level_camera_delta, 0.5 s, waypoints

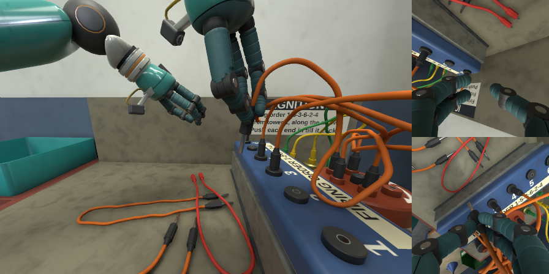R 53 4 180, 36 92 17, 47 -34 81, 2, tips 0 -13 144, 12 5 146, -12 7 147. L -32 33 355, 63 65 42, -65 16 74, 24, tips 0 21 146, 12 -20 146, -12 -20 147. Base. Head -4 13. Camera 1070, 0 23 97, 100 0 0

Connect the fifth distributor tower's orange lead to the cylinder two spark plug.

R548526474488501480498t500520490i500491496m500472482 L504539538438436517499t500500500i500500500m500500500 B500500500
